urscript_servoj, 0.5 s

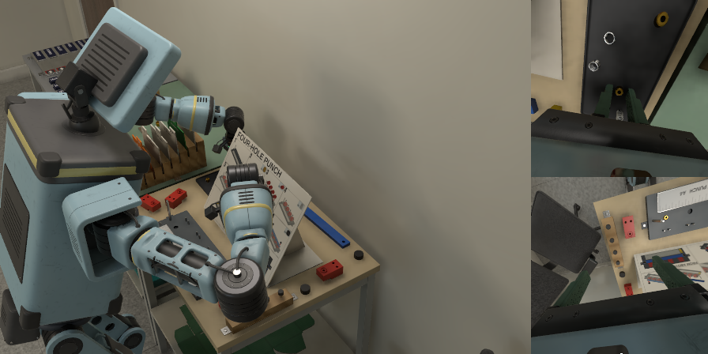R joints 108 71 -80 136 95 -96 65, 341 -295 241, 0 0 -100, 1 100 0, 110. L joints 92 28 -89 55 81 -75 29, 612 263 23, 0 0 -100, 0 100 0, 25. Torso joints 456. Base. Camera -168 -1279 1280, 40 69 -60, 85 -53 -4
servoj([1.8912, 1.2439, -1.3967, 2.3653, 1.6599, -1.6747, 1.1340]) # right
rq_move(0) # right
servoj([1.6060, 0.4828, -1.5473, 0.9668, 1.4069, -1.3080, 0.5036]) # left
rq_move(198) # left
set_torso([0.456])
set_base([0.000, 0.000, 0.0000])

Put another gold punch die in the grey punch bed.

servoj([1.6025, 0.4824, -1.5472, 0.9674, 1.4041, -1.3050, 0.5052]) # left
rq_move(255) # left
